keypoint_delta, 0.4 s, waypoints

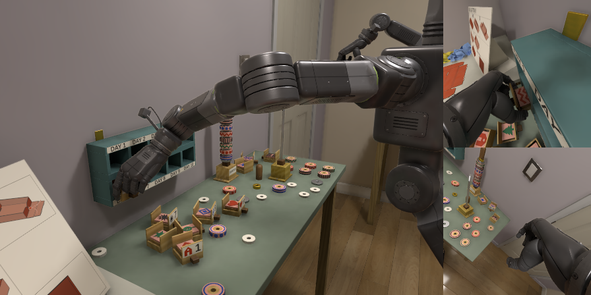R 531 95 1410, 0 100 0, -94 0 34, 35, tips 15 13 124, 15 81 126, 6 43 74, -10 40 66, -22 39 59. L -242 345 759, -36 90 22, 51 0 86, 35, tips 16 -12 125, 15 -79 125, 6 -45 62, -10 -43 56, -22 -42 51. Base. Camera 499, 0 29 96, 100 1 0

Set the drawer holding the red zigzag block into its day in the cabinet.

R500500500504500499496500502t499500500i500500500m500501499r500500500l500500500 L494499503494502486510502513t502475496i502524495m500500500r500500500l500500500 B500500500
